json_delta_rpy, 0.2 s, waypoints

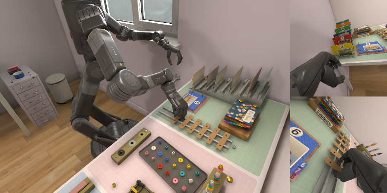R 323 -440 23, -13 -12 -98, 47 -88 5, 10, tips 15 29 125, 15 63 125, 7 43 72, -10 40 64, -21 39 58. L 491 -41 116, -6 -37 -93, -80 58 -18, 31, tips 15 -24 124, 21 -70 125, 4 -69 125, -12 -70 122, -28 -72 109. Base. Camera 1 -998 644, 21 77 -60, 95 -31 -7

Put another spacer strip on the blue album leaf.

{"right": {"position": {"x": 2.5, "y": 1.0, "z": 28.2}, "rotation": {"roll": -0.2, "pitch": -0.2, "yaw": 1.3}, "grip": 0.06, "thumb": {"thumb_x": 0.0, "thumb_y": 2.6, "thumb_z": -0.4}, "index": {"index_x": 0.0, "index_y": -1.6, "index_z": -0.1}, "middle": {"middle_x": -0.1, "middle_y": -0.1, "middle_z": -0.2}, "ring": {"ring_x": -0.1, "ring_y": 0.1, "ring_z": -0.2}, "little": {"little_x": 0.3, "little_y": 0.0, "little_z": -0.1}}, "left": {"position": {"x": -0.1, "y": 0.0, "z": 0.1}, "index": {"index_x": 0.0, "index_y": -0.4, "index_z": -0.3}, "middle": {"middle_x": 0.0, "middle_y": -0.4, "middle_z": 0.2}, "little": {"little_x": 0.1, "little_y": 0.1, "little_z": 0.0}}, "base": {"forward": -0.1, "left": 0.0, "turn_left": 0.0}}
